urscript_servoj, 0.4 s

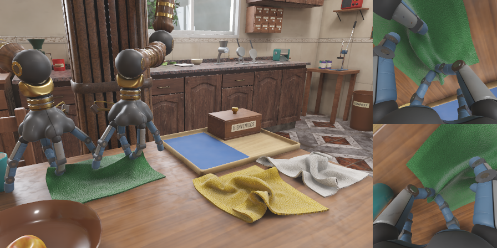R joints 92 42 -129 101 36 -73 20, 430 -305 50, -1 5 -100, 97 25 0, 3, tips 0 -13 176, 115 0 177, 0 10 174, -116 0 177. L joints 69 -6 -105 87 -4 -86 50, 432 -95 49, 1 -6 -100, -97 -25 0, 3, tips 0 13 175, 116 0 177, 0 -9 173, -116 0 177. Torso joints 609. Base. Camera 1167 -307 389, -83 47 -30, 49 87 0
servoj([1.6131, 0.7392, -2.2497, 1.7702, 0.6255, -1.2754, 0.3524]) # right
rq_move(251) # right
set_thumb([0.000, -0.013, 0.176]) # right
set_index([0.115, 0.000, 0.177]) # right
set_middle([0.000, 0.010, 0.174]) # right
set_ring([-0.116, 0.000, 0.177]) # right
servoj([1.2112, -0.1115, -1.8365, 1.5165, -0.0668, -1.4973, 0.8760]) # left
rq_move(251) # left
set_thumb([0.000, 0.013, 0.175]) # left
set_index([0.116, 0.000, 0.177]) # left
set_middle([0.000, -0.009, 0.173]) # left
set_ring([-0.116, 0.000, 0.177]) # left
set_torso([0.609])
set_base([0.000, 0.000, 0.0000])

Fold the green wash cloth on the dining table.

servoj([1.6127, 0.7650, -2.2237, 1.8428, 0.6487, -1.3343, 0.3694]) # right
rq_move(255) # right
set_thumb([0.000, -0.007, 0.172]) # right
set_index([0.116, 0.000, 0.177]) # right
set_middle([0.000, 0.001, 0.169]) # right
servoj([1.2049, -0.1084, -1.8356, 1.5937, -0.0630, -1.5754, 0.8775]) # left
rq_move(255) # left
set_thumb([0.000, 0.009, 0.173]) # left
set_index([0.116, 0.000, 0.176]) # left
set_middle([0.000, -0.004, 0.170]) # left
